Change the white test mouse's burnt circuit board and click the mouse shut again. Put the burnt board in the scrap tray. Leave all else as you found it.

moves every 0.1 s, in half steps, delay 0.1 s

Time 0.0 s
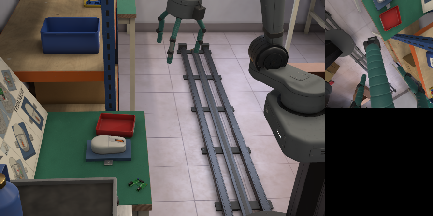C532 R514653571489599507404491474128e580581572

hold
R490498491499506502500
R478494477497516503493
R458496458494528506500
R441500440491538510488
R429506430489544509500
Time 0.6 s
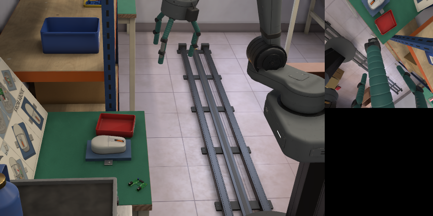C532 R506652563486599506401486494116e574582568

R426510427488546511495
R426514427488546513500
R430518428486546512494
R430522428484546510500
R429528430484544510494
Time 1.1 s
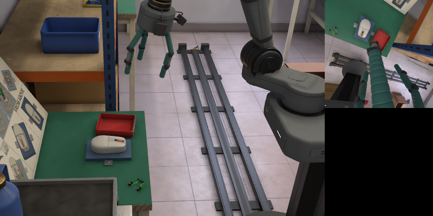C532 R488656546479598503409480535106e561584560

R429538430484544510500
R433544433484542510495
R438550437484540510500
R442560443486536510497
R450572451487530509500
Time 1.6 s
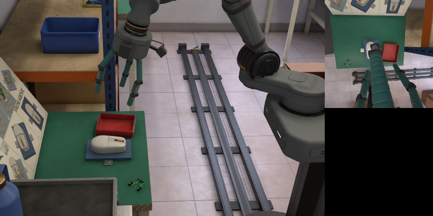C532 R468669526472596499434481573096e543591547

R460582461489524507500
R472582475492516506500
R486578485494508505500
R493552496497504503500
R498522499
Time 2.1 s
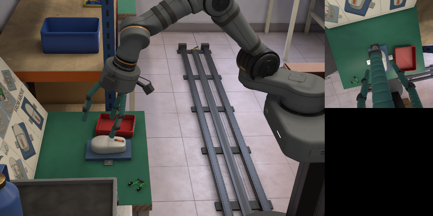C532 R462689520469595498446484583096e536597542

R502504501
hold
R500500500500498500496
R500504500
R499512502500500500491
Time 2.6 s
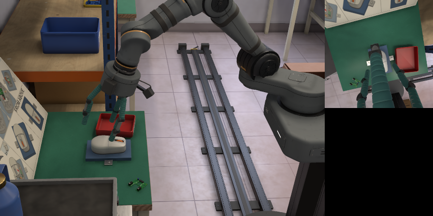C532 R462690519468595497446484582092e535598542

R499522502
R499530502
R499536502e493518504
R501542502
R501542502
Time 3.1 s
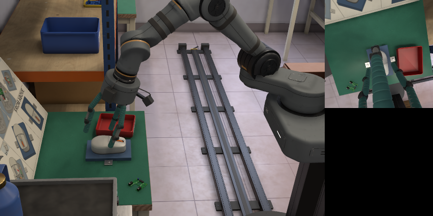C532 R461697520469595498446484583086e533600542

R500538500
R500528500
hold
hold
R501498498500500500471
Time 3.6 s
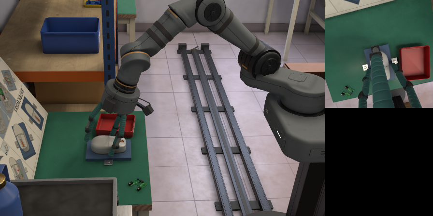C532 R461704520468595498446484583087e531604541

hold
hold
hold
hold
hold
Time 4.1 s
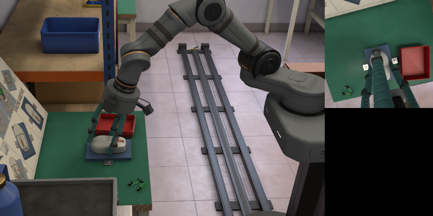C532 R461704520468595498446484583067e531604541

hold
hold
hold
R500498500
R500492500
R500486500
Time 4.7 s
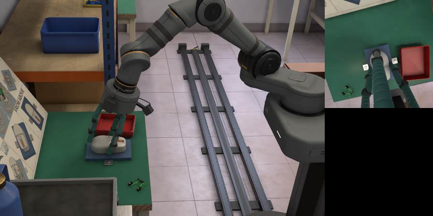C532 R461704520469595498446484583066e531604541

R500478500
R502474501
R500464500
R496462480500496500500
R489466446502490501500
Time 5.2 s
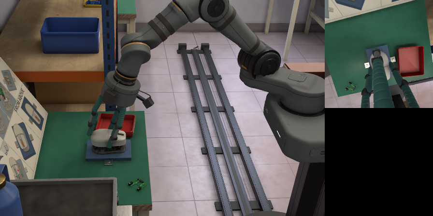C532 R461697520468595497446484582066e533601542

R487484421502488501500
R484502409502486501500
R483516413500484500500
R485530420500486500500
R490538438498490501500
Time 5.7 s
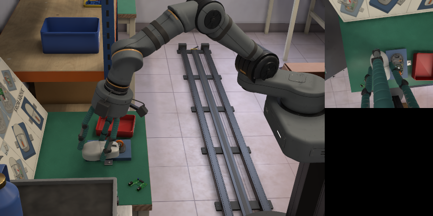C532 R457696498470595494435484575066e529605530

R495542463498494501500
R496530486
R499512498499498502500
hold
R502500501
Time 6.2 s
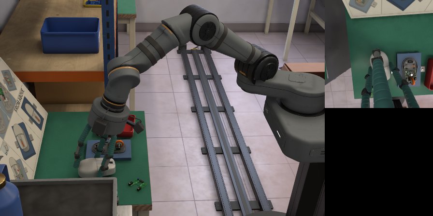C532 R456703491469595492432484572066e525611524

hold
R500506500
R500512500
R500516500
R500516500
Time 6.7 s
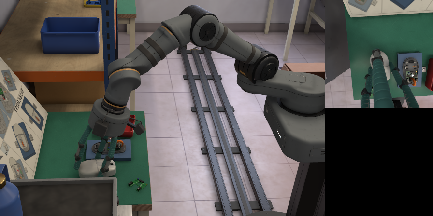C532 R456705491469595493432484572066e525611524

R500514500
R500514500500500500520
R502510501
hold
R500500500
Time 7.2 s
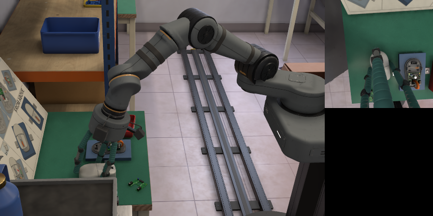C532 R456708491469595493432484572079e524613523

hold
hold
hold
R500492500
R500478500
R500460500
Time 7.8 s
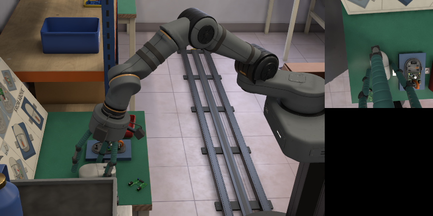C532 R456708491469595493432484572086e524612523

R500446500500500500488
R508444515500502500500
R521452536500506500474
R532468554500510500500
R534482561500512500461
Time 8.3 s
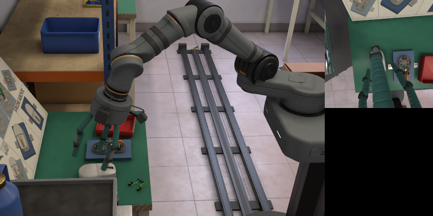C532 R458695495469595493434483573086e529605527

R534492561501510498500
R534498561501510498460
R536502561500510500460
R536506561500510500460
R531512556501510498460
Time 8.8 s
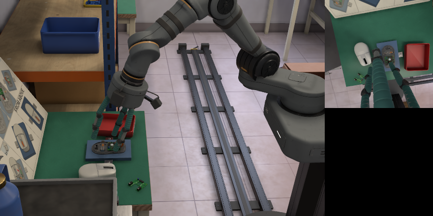C532 R468693511467594496441483579065e538597539

R526520544501508498500
R517518528
R507508511501502498500
R501500502
hold
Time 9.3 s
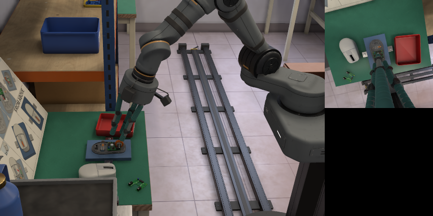C532 R474696521468595498446484582025e542595544

hold
R498504499e501508504
R498512499499500502500
R499518502
R500518500
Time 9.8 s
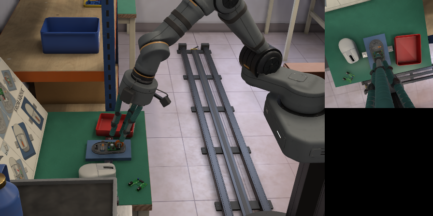C532 R473697521467595498446483583025e541596545

R500518500
R500516500
R500510500
hold
hold
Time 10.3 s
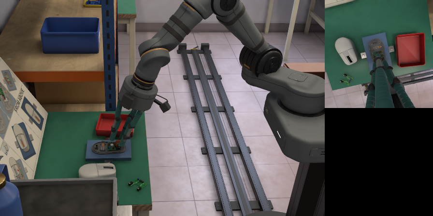C532 R473701521467594498446483583025e540598544

R500500500500500500482
hold
hold
hold
hold
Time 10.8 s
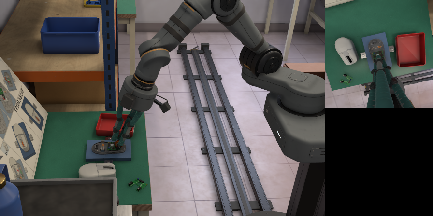C532 R473702521467594498446483583010e540598544

hold
hold
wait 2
R500494500
R500484500
R500470500
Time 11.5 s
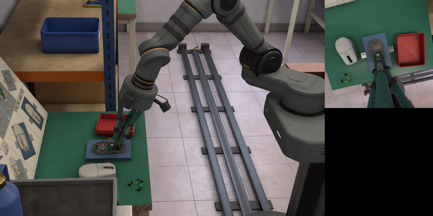C532 R473701521467594498446483583009e540597544

R502462492
R516468463
R527482431
R533504414
R530522421
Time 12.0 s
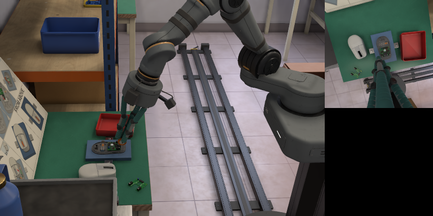C532 R478694509467594498446483583009e544594538

R520536448
R513538472
R505522489
hold
hold
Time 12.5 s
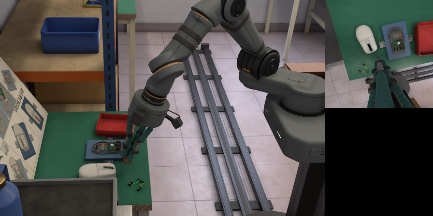C532 R481701501467594498446483583009e543597532

hold
R499508502
R499516502
R500518500
R500518500
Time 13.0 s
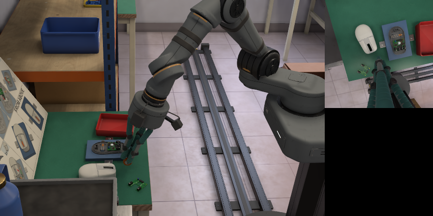C532 R481703501467594498446483583009e542598532

R500516500
R500512500500500500516
R500508500
hold
hold
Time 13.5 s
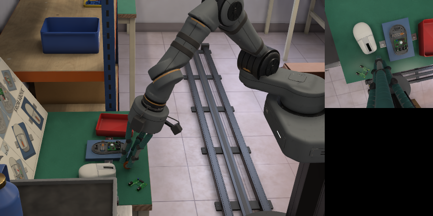C532 R481706501467594498446483583018e541599531

hold
hold
R500496500
R500484500
R499470504501500498508
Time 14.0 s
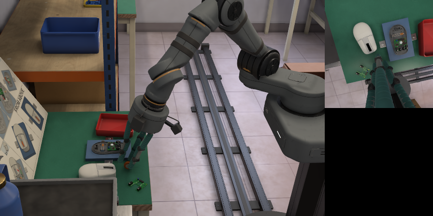C532 R481705501467594498446483583025e541599531

R490464520500500492500
R478468539501500482517
R470480551503500476500
R467492553502500473516
R469500553502500473500
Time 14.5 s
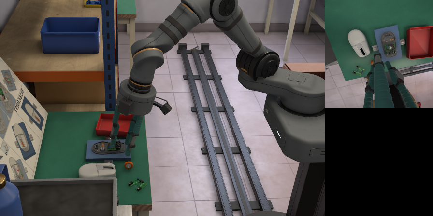C532 R476698510481598499444490582045e537598535

R471506554501500475512
R476512545502500480500
R482516530502500488500
R491512514502500494500
hold
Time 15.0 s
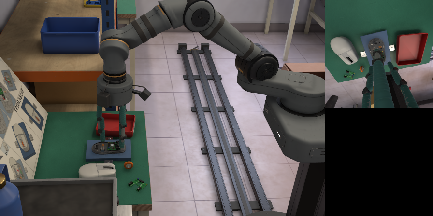C532 R470700521500600500443500582060e524607538

hold
R500508500
R500516500
R500518500
R500516500
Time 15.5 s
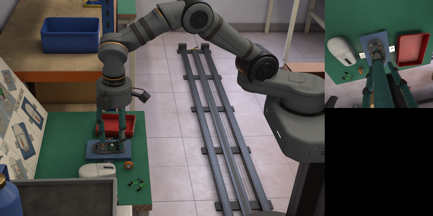C532 R470703521500600500443500582060e522608537

R500516500
R501514498
R500508500
hold
R500500500
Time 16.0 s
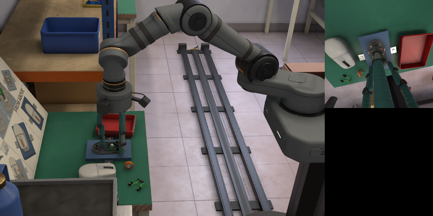C532 R470706521500600500443500582060e522609537

R500500500502500501480
hold
R500500500500500500500
R500500500
hold
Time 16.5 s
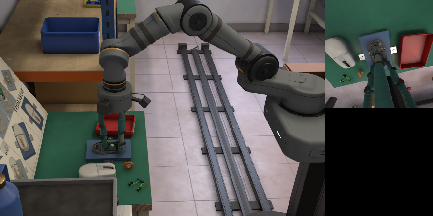C532 R470706521499600500443499582048e522609537

hold
hold
R500492500500500500490
R500484500
R500474500
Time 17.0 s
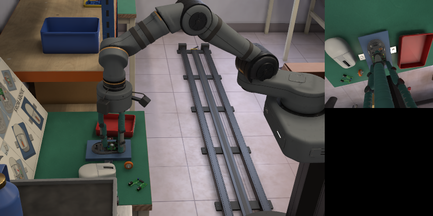C532 R470704521499600501443499582047e522609537

R499466504499502502500
R499464525500510506500
R499470550498518512500
R497480564495524515500
R497488566495526515500
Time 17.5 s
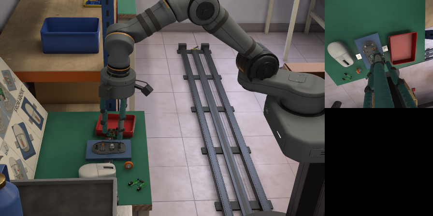C532 R470696530491600500454496589047e529601545

R497494566495526515500
R499500566495526515500
R498504568493526517500e534486554
R497508566493524517500
R498512554494518513500
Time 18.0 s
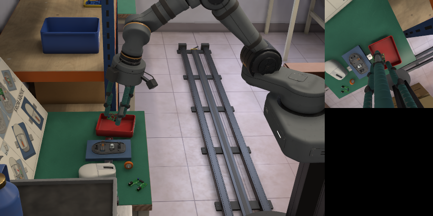C532 R469697548475597499478496597046e537597558

R499518537495514509500
R499512516
R500504506
hold
R500500500500500500500
R500502500
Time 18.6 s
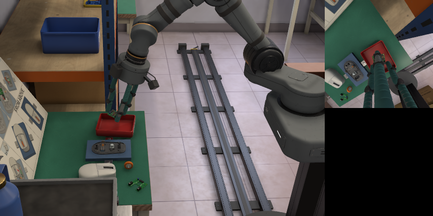C532 R469699553471596498484497599047e539597561

R501510498499500502500
R499518498
R501522498
R501524498
R500524500
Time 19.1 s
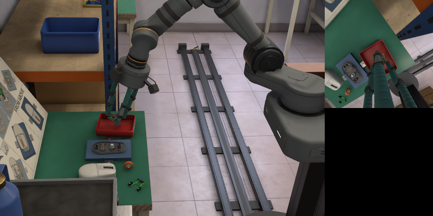C532 R469703553471596498484497599047e538598561

R500520500500500500510
R500512500
hold
hold
R500496500
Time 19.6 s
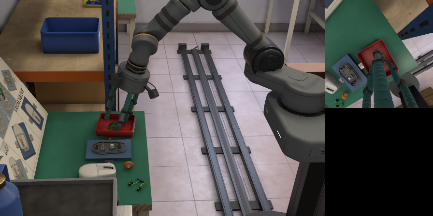C532 R469707553471596498484497599057e536599561

R500486500
R500474500
R500460500
R502450494498504499500
R511456466493526496500
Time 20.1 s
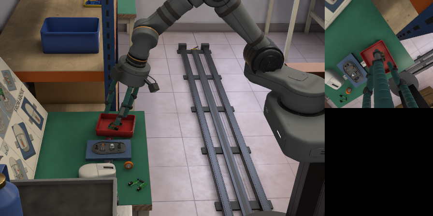C532 R469698552470595498485498599057e539596561

R518468434486548490500
R522482415485560487500
R523490411485566487500
R525496411485568487500
R526500410487568488500
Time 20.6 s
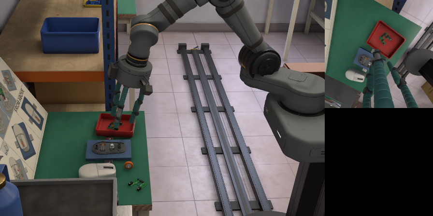C532 R474693533478598498533509594057e540593551

R526504410489568488500
R526506410489568488500
R527506412491568489500
R525508411493568489503
R525514411493568489500e485520441
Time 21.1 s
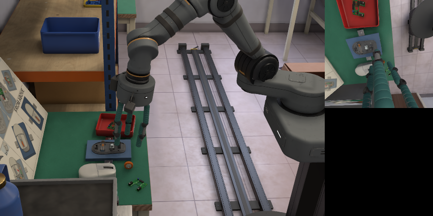C532 R481694509488599500584510553057e537595535

R526518410495570490500e485526441
R525524411497568489500e484528437
R523530417497564491500
R517538436498550493500
R512538462499530496500
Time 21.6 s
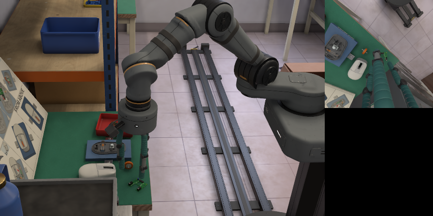C532 R487701486498600501600502494060e533601517

R505524483498514499500
hold
hold
hold
R499510504
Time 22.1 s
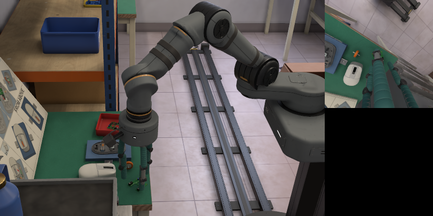C532 R489705482499600501599501484060e531604513

R498518506
R499520504
R500518500
R500518500
R500516500500500500479
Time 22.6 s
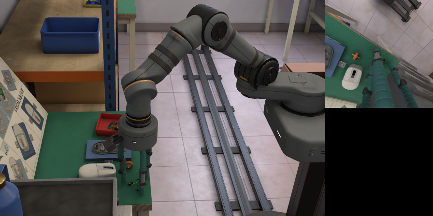C532 R488709483499600501599501484060e530606513

hold
R500502500
hold
hold
hold
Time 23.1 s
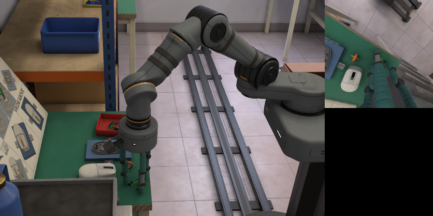C532 R488710483499600501599501484047e529607512

hold
R498490499
R498476499
R500460500
R499452502500496500500
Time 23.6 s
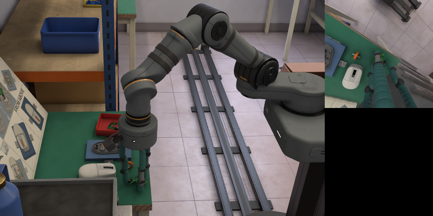C532 R488707483499600500599501484047e530606513

R493460515501472498500
R484472531501446498500
R479482540500434500500
R481490540500432500500
R481494540502430501500
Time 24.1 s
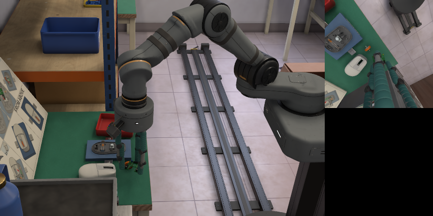C532 R485698490499600500597501524047e531602518

R479496540502430501500
R479498540502430501500
R479498540501428498500
R479498540501428498500
R479500540500430500500
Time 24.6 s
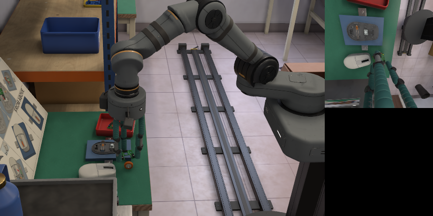C532 R480697501500600500561500579047e529603524

R482502538499430502500
R481502540502430501500
R482502538502430501500
R479504540500430500500
R479506540500428500500
